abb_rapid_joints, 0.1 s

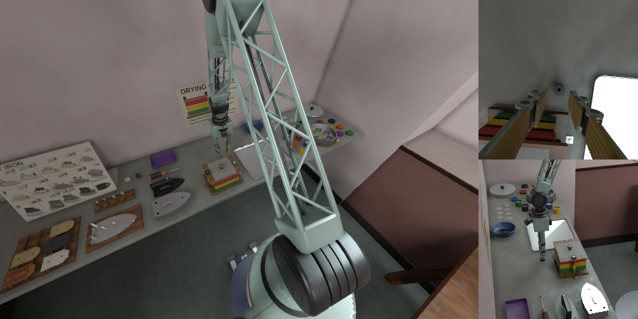R joints 6 48 111 1 22 -3, 746 -77 80, -2 1 -100, -6 -100 0, 44. Torso joints 252. Base. Head -28 49. Camera 50 173 838, 58 -31 -75, -47 -88 0
MoveAbsJ [6.2,48.0,110.7,0.5,22.4,-3.0], vmax, fine, tool0;
g_MoveTo 43.8;
Set_torso [251.5];
Set_base [0.0,0.0,0.0];
Set_head [-27.8,48.7];

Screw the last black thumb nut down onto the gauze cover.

MoveAbsJ [6.2,49.9,110.9,-0.6,19.3,-5.5], vmax, fine, tool0;
Set_head [-27.6,48.6];
